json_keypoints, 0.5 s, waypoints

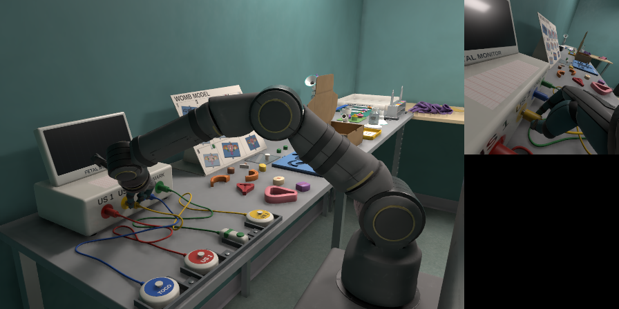R 621 67 56, 50 -2 -87, -4 -100 0, 3, tips 12 28 104, 13 50 105, 6 38 53. Base. Camera -9 642 431, 50 -82 -29, -85 -52 0
{"arm": {"points": [561.9, 69.6, 160.4, 622.0, 78.6, 56.3, 621.0, 55.2, 56.3], "thumb": [12.1, 28.0, 104.0], "index": [13.1, 49.9, 105.3], "middle": [5.5, 38.0, 52.7]}, "base": [0.0, 0.0, 0.000]}

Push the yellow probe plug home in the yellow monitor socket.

{"arm": {"points": [567.8, 70.7, 160.3, 628.1, 78.3, 56.3, 627.3, 58.3, 56.3], "thumb": [17.5, 60.9, 86.7], "index": [20.1, 17.3, 85.6], "middle": [5.5, 38.0, 52.5]}, "base": [0.1, 0.1, 0.000]}
